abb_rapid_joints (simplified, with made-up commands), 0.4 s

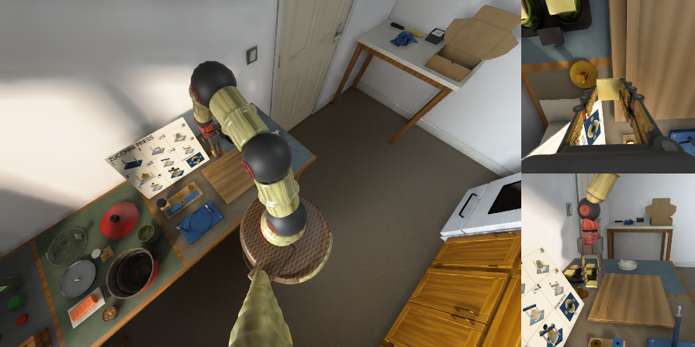R joints 12 29 38 80 1 32 -94, 613 -125 83, 1 1 -100, -99 16 0, 45. Torso joints 375. Base. Camera 21 143 986, 28 -33 -90, -75 -66 0
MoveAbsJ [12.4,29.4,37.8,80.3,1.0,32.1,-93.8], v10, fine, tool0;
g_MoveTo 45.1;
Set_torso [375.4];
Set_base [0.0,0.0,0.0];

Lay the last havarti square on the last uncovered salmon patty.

MoveAbsJ [19.3,37.5,33.0,70.4,0.9,38.6,-101.8], v300, fine, tool0;
g_MoveTo 42.6;
Set_base [-0.1,0.0,0.0];
